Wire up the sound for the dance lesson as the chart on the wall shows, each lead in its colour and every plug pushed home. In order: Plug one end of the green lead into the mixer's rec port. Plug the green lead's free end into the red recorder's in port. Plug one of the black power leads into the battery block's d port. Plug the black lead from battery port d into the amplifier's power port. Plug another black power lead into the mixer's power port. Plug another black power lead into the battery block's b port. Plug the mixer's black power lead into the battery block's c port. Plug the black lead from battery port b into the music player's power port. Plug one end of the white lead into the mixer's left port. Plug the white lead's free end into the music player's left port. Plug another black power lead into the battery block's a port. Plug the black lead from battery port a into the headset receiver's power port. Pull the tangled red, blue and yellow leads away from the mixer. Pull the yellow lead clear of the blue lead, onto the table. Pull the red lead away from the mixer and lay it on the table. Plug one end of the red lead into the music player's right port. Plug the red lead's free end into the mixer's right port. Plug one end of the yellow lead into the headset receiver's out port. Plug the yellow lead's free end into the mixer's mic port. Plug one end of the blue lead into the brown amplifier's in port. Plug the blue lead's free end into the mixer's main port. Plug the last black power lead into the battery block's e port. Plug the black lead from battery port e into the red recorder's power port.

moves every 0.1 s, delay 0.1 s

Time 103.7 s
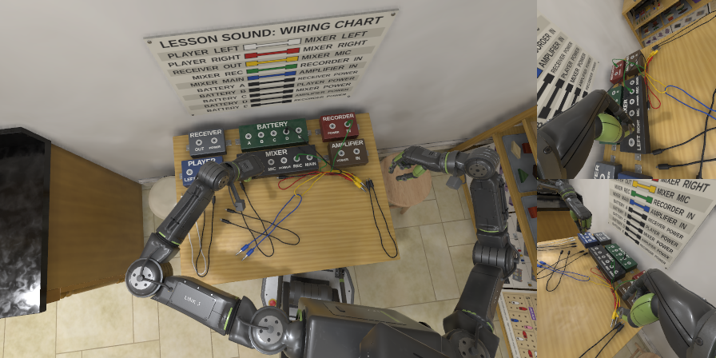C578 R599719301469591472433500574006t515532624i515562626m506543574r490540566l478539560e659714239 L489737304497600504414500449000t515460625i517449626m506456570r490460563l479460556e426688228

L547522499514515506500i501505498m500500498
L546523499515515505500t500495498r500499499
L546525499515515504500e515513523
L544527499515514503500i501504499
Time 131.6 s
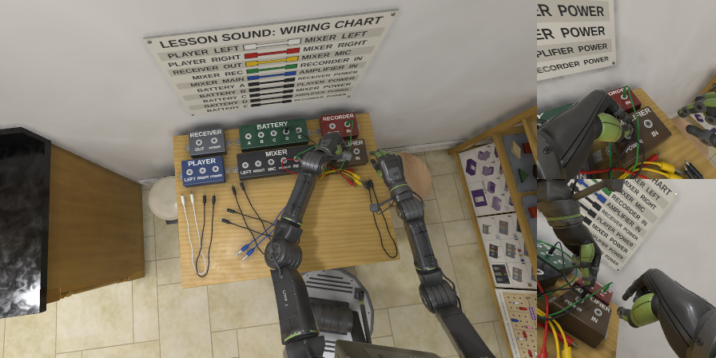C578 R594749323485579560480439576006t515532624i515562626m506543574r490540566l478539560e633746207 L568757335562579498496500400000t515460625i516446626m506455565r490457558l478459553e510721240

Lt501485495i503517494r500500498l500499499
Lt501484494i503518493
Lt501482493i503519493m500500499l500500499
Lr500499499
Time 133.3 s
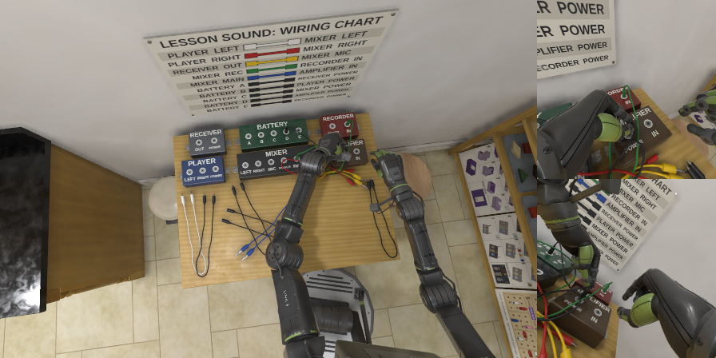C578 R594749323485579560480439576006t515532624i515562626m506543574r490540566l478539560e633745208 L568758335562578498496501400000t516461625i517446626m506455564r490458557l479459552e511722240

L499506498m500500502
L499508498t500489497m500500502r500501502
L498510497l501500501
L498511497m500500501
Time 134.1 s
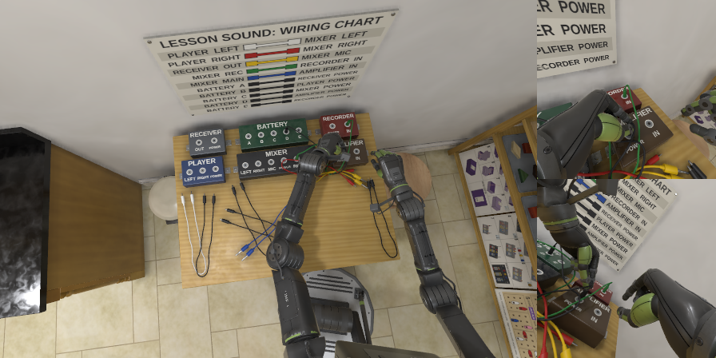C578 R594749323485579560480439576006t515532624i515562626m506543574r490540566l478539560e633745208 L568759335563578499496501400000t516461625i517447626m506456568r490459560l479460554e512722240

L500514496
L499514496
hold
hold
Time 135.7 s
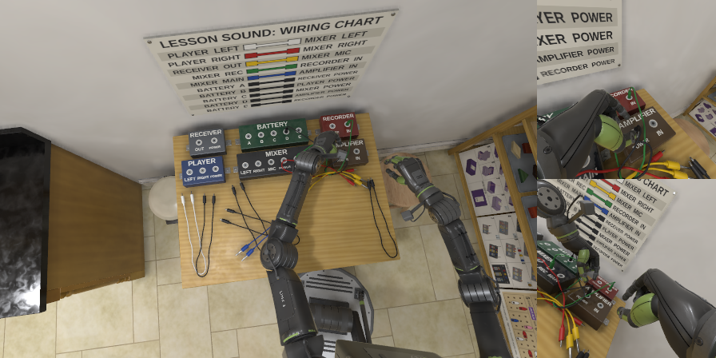C578 R602736310472587540470453583006t515532624i515562626m506543574r490540566l478539560e659736212 L563753335562579498496500400012t515473624i515435626m506456575r490460566l479461559e507720239

R513487481491492502500 L477479484500504505500t500497499
R513488481491493501500 L468478477501505507500t501492498i501508498m500500498r500500499l500500499
R512489481491493501500 L459478471501507508500t500497499i500503499m500500499r500499500l501500500
R512488481491492501500 L454477467501509509500t501494499i501507498m500500498r500500498l500500498e458488484
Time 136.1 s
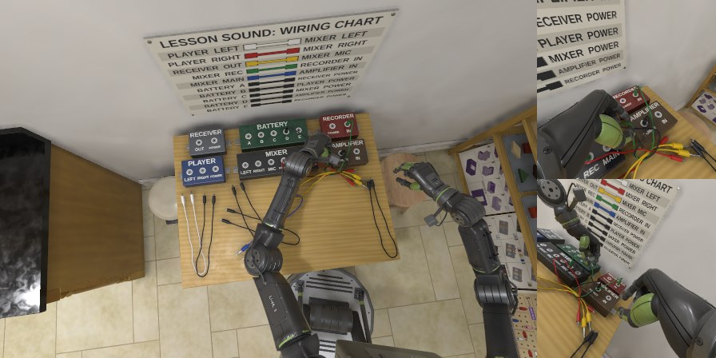C578 R607732302467591524462463585006t515532624i515562626m506543574r490540566l478539560e667731212 L551745327554584495490500401002t515466623i516441625m506456573r490460566l479461559e496719236

R513489481491492501500 L451478466501509510500t499503501i499496501m500500501r500500501l500500501
R513489481491492500500 L451479465501509511500r500500501l500500501
R513490481491492500500 L451481465502509511500
R513490481490493500500 L451481465502509510500
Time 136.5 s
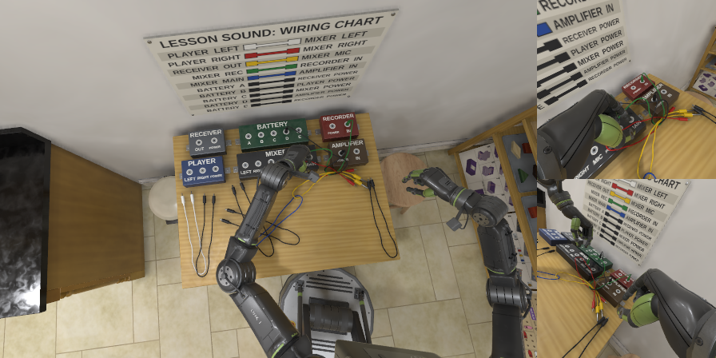C578 R612727293464593508452475584006t515532624i515562626m506543574r490540566l478539560e673726212 L529736312540591491478500403005t515468624i515439625m506456574r490460566l479461560e477714227

R513490481490493500500 L451482465502510510500
R512491481491492500500 L450482465503510510500
R512491482492493499500 L450482464503509510500
R511492483492493499500 L451483464504509510500
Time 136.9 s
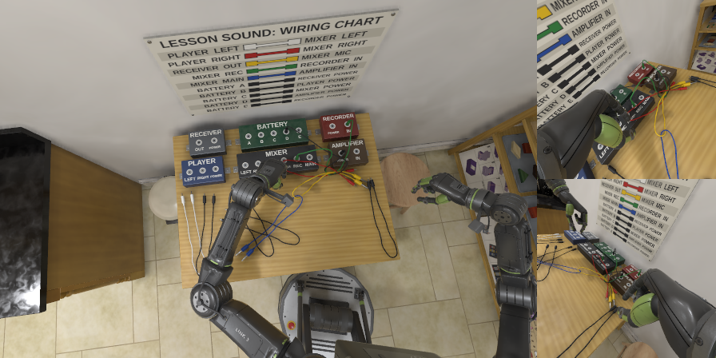C578 R617723284465593491443486581006t515532624i515562626m506543574r490540566l478539560e677722212 L507729297524597491465500406006t515468624i515439625m506456574r490460566l479461560e462706213

R510493485492494499500 L451484464504509510500
R510494487493495499500 L452484464504509509500
R509494488495495500500 L456485467504509508500
R507495489495496500500 L461487471504508507500
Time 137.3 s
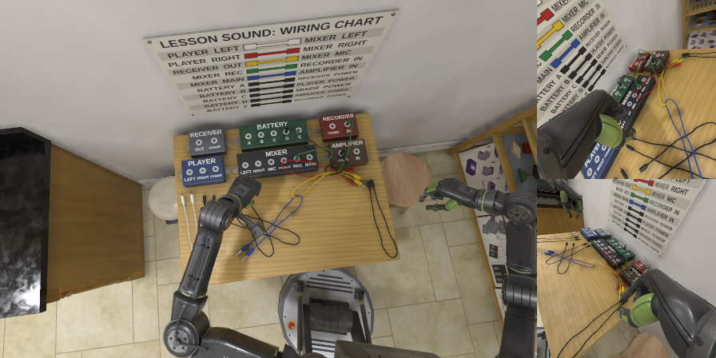C578 R622721278467592478436495577006t515532624i515562626m506543574r490540566l478539560e679718213 L485723282509600496453501412006t515468624i515439625m506456574r490460566l479461560e450694195

R506496491496497499500 L470490478503505506500
R505497493497497499500 L478492483502504504500
L489496490501502502500
hold
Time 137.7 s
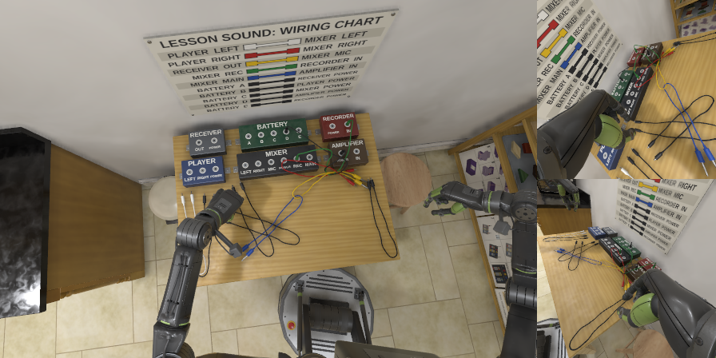C578 R624719274469591472432500574006t515532624i515562626m506543574r490540566l478539560e680717213 L473719274501600500446501416006t515468624i515439625m506456574r490460566l479461560e447677181

hold
hold
hold
hold
hold
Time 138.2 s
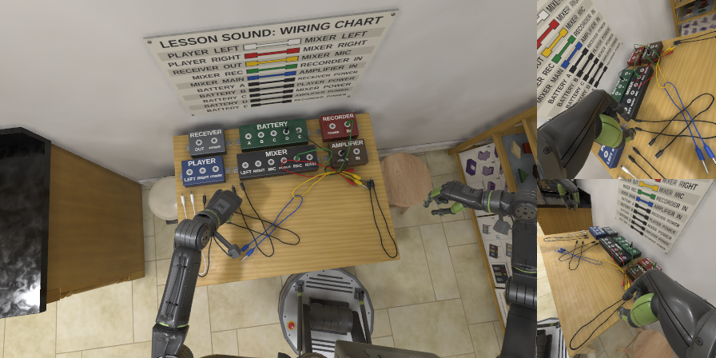C578 R624719274469591472432500573006t515532624i515562626m506543574r490540566l478539560e680717213 L473719273501600500447500415006t515468624i515439625m506456574r490460566l479461560e447676180

L501499498
hold
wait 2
B502507506
B505518517
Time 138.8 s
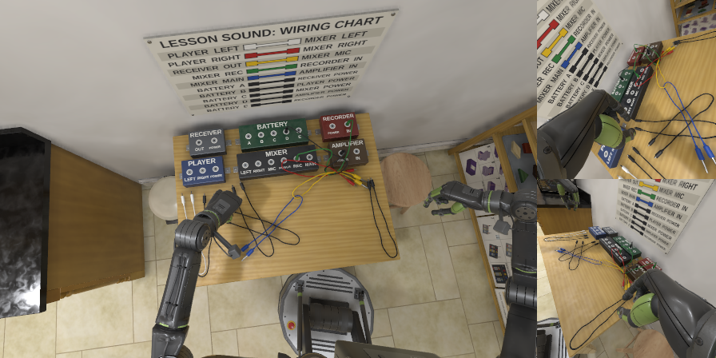C578 R623719274469591472432500573006t515532624i515562626m506543574r490540566l478539560e680717213 L472719273500600500447500415006t515468624i515439625m506456574r490460566l479461560e447676180

B508530529
B510540538
B511548544
B512551547
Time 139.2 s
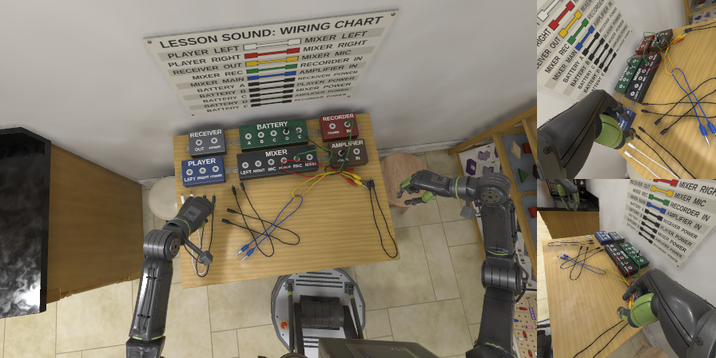C578 R599719284472591469426500567006t515532624i515562626m506543574r490540566l478539560e663716225 L448719268500600500455500411006t515468624i515439625m506456574r490460566l479461560e434676174

R501498497500500500500 B511550546
B510545542
B509537535
R505499498 B507526525
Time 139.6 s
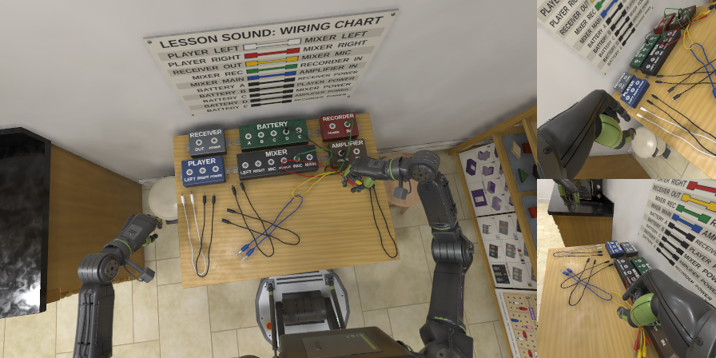C578 R559719292477591465417500556006t515532624i515562626m506543574r490540566l478539560e632717243 L412720256501600500467501405006t515468624i515439625m506456574r490460566l479461560e411675161

B504515514
hold
hold
hold
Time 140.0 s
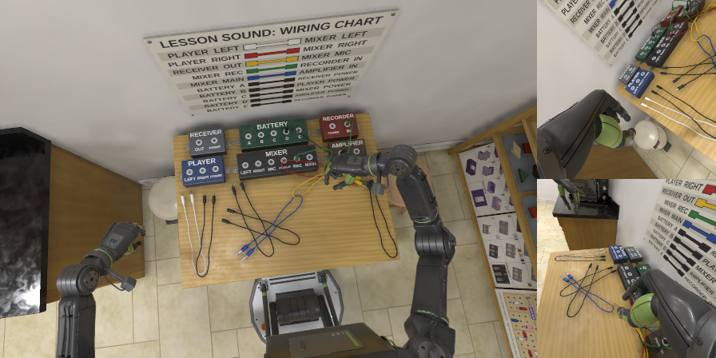C578 R550719293478591464415500553006t515532624i515562626m506543574r490540566l478539560e621717248 L404719252501600500471500404006t515468624i515439625m506456574r490460566l479461560e404675155

hold
hold
hold
hold
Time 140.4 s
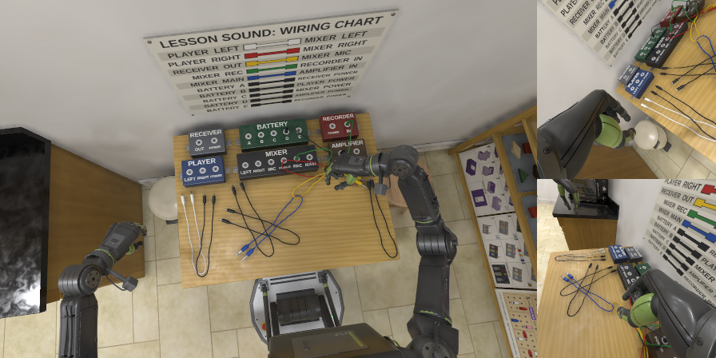C578 R550719293478591464415500553006t515532624i515562626m506543574r490540566l478539560e620717249 L404719252500600500471500404006t515468624i515439625m506456574r490460566l479461560e404676156

hold
hold
L502498499
R498500501502499499500t500506500i501494500
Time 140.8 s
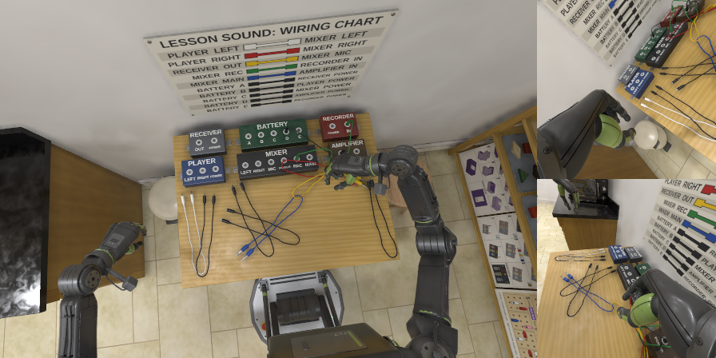C578 R550719293477591464415500553006t515532624i515562626m506543574r490540566l478539560e620717249 L405719252500600500471500404006t515468624i515439625m506456574r490460566l479461560e404676156

R492503506505496497500
R486507511509493495500i501493500
R482510515512490494500t500505500i501494500
R478513518515488493500t500504500i500495499
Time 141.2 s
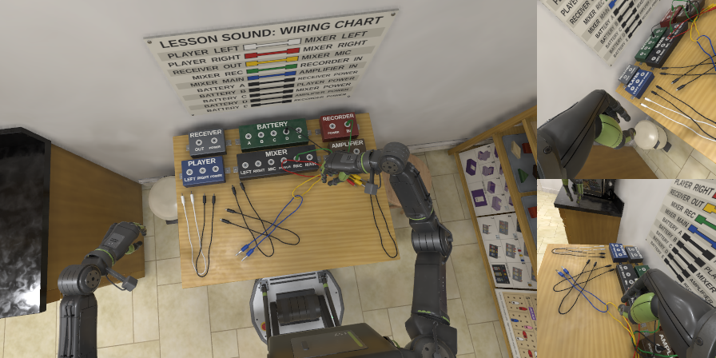C578 R546722297485595472411500546000t515538624i516555626m506543574r490540566l478539560e617715251 L404719252500600500471500404006t515468624i515439625m506456574r490460566l479461560e404676156

R475516521518486493500t500505500i500496499
R473518523521485493500t500503499i500495499
R473519523522485494500t500505498i501494498m500500497r500501498l501500498
R474521522521486496500i501493498r500500497
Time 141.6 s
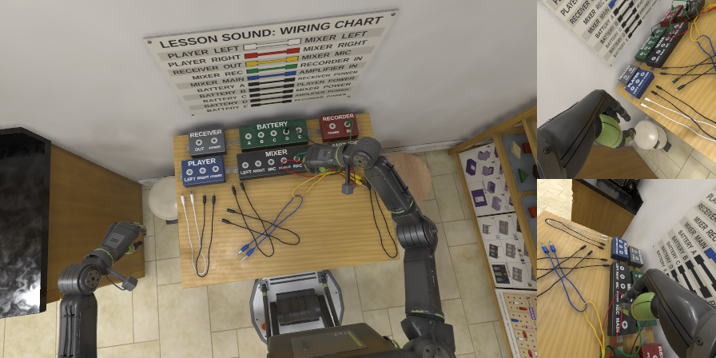C578 R535730308499600496403500526000t515540625i516552626m506543574r490540566l478539560e606712255 L405719253500600500471500404006t515468624i515439625m506456574r490460566l479461560e404676156

R475523522521486497500t500504499i500497499m500500497l500500497
R475525522521485498500i500499500m500500499r500500499l500500499
R476528522521486499500t501506499
R479529520519487500500t501506498i501497499
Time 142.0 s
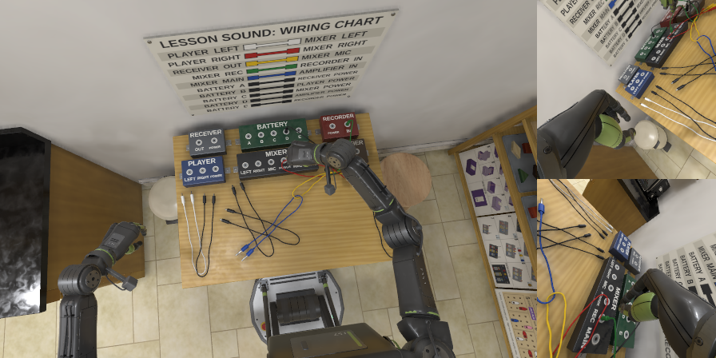C578 R523740320501596527400500504000t515539625i517551625m506543571r490540563l479539557e596714256 L405719252500600500471500404006t515468624i515439625m506456574r490460566l479461560e404676156

R483528516516489501500t501506498i501495498m500500499r500501499l500500499
R488525512513492502500m500500498
R492523507509495502500r500501498
R496519504505497501500l500501499
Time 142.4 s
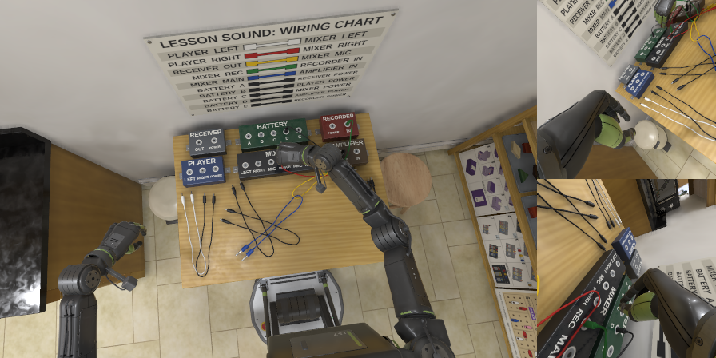C578 R516752327495588546401500489000t515541624i517552625m506544570r490541562l479539556e590718254 L404719253500600500471500404006t515468624i515439625m506456574r490460566l479461560e404676156

R498515501503498501500i501496499m500500499
R500509500
Rt500504498
hold
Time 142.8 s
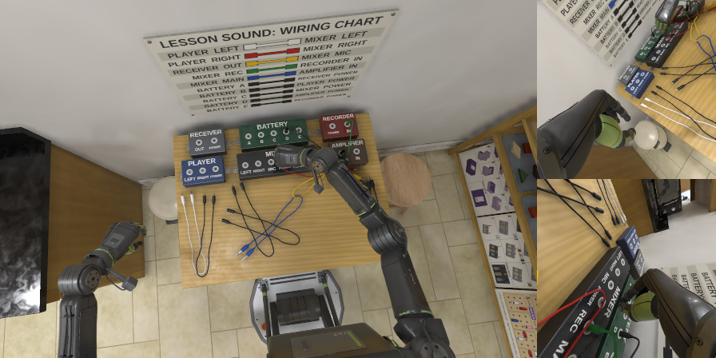C578 R515758329493587549401500487000t515541624i517552626m506544569r490541561l478540555e588721253 L405719252500600500471500404006t515468624i515439625m506456574r490460566l479461560e404676156

hold
hold
R502506500
R502513502
R502518503
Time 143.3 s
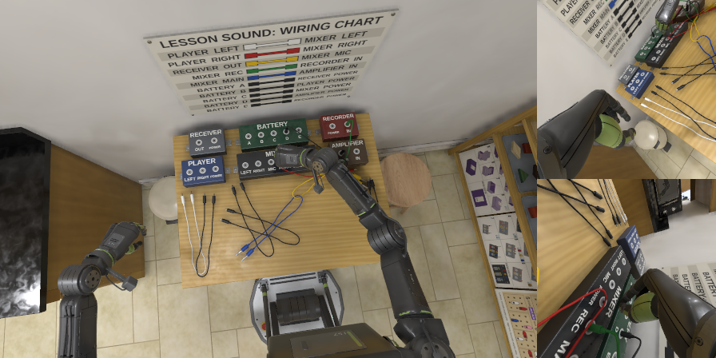C578 R515760329493587549401500487000t515541624i517552626m506544569r490541561l478540555e588721253 L405719252500600500471500404006t515468624i515439625m506456574r490460566l479461560e404676156

R502519502
R503517496
R504513490
R505507484
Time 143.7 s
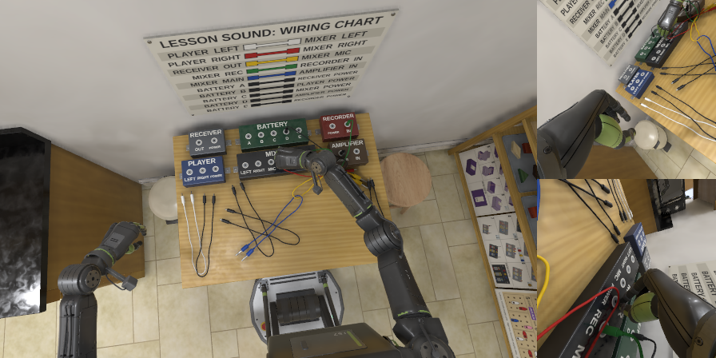C578 R515768329493587549401500487000t515541624i517552626m506544569r490541561l478540555e586724251 L404719253500600500471500404006t515468624i515439625m506456574r490460566l479461560e404676156

R505503478t501506498i501493497
R505503474t501508498i502491497m500501498r499500498l500500498
R505503474 L501499499
R505503474i501491497m500500497r500501497l500501498
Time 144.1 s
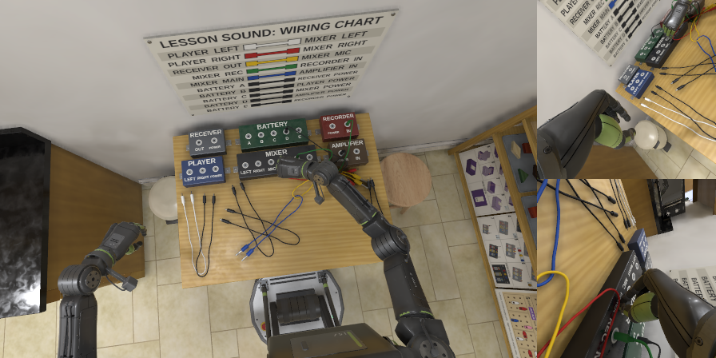C578 R517768320493586550401499487000t515541624i518551625m506544567r490541560l478540554e593729248 L405719252500600500471500404006t515468624i515439625m506456574r490460566l479461560e404676156

R506504474m500500498r500501498e517508492
R506505475t501509498l501501499
R505503476i501491497
R504500479m500500499
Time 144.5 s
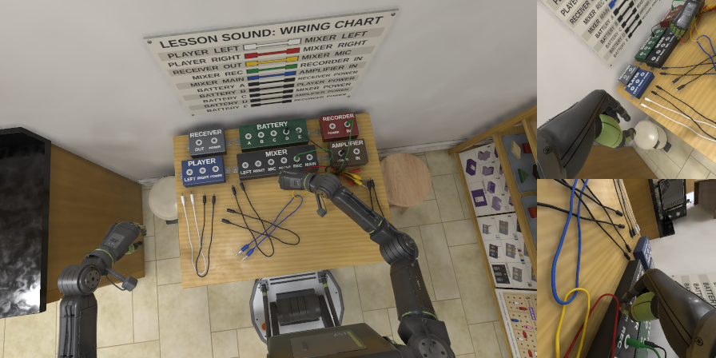C578 R519770310493587550401500487000t514540625i517550625m506544565r490542558l478541553e601734244 L405719252500600500471500404006t515468624i515439625m506456574r490460566l479461560e404676156

R504499485
R502495495
R501490504
R500481505
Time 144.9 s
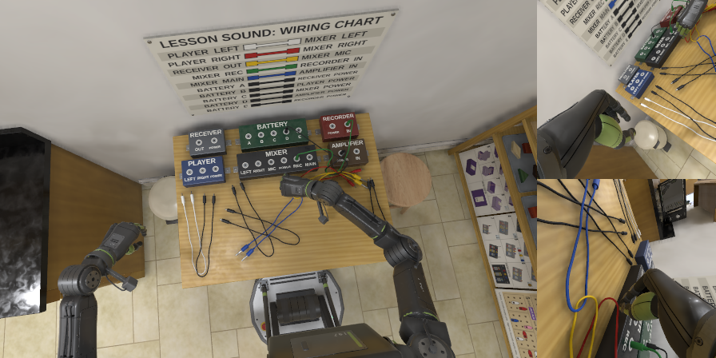C578 R520769305493587550401500487000t514540625i517550625m506544564r490542558l479542552e605735241 L405719252500600500471500404006t515468624i515439625m506456574r490460566l479461560e404675156

R500472501
R502464496t502505498i501496498m500500502r500499501l500499501
R503463493t501497499i499505500m500500506r500500502l500499503
R502476494t501492499i498513501m500498508r500498507l500499504
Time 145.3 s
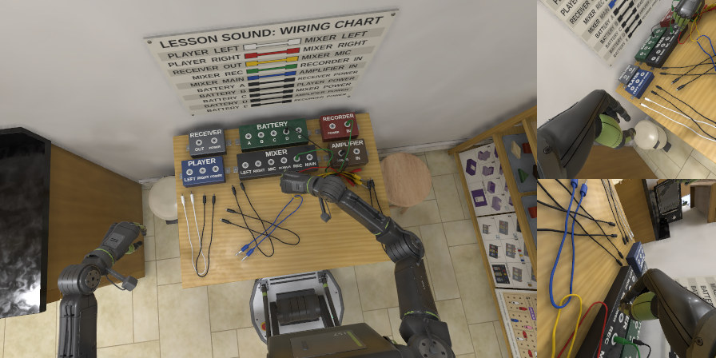C578 R520757305493587550401500487000t514539625i517550625m506544565r490542558l478541553e605731245 L404719252500600500471500404006t515468624i515439625m506456574r490460566l479461560e404675156

R501491497i498515502m500499507l500499503
Ri499508499m500500504r500501503
Rr500500502l500500502
hold
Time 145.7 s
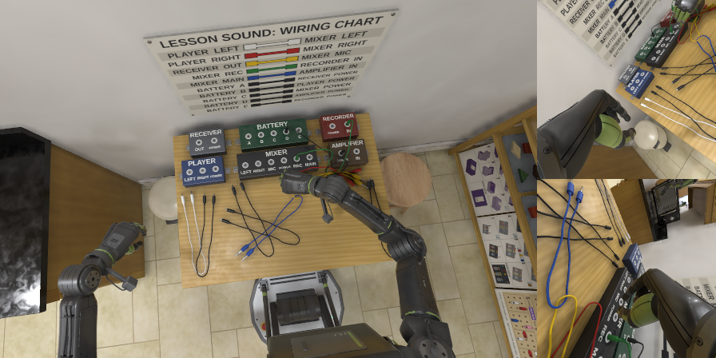C578 R520753304493587549401500487005t515533624i515561626m506543574r490541564l478540557e605730246 L405719252500600500471500404006t515468624i515439625m506456574r490460566l479461560e404675156

hold
R490498496503498501500r500500501l501500501
R478497494506495502500
R467497491509493503500
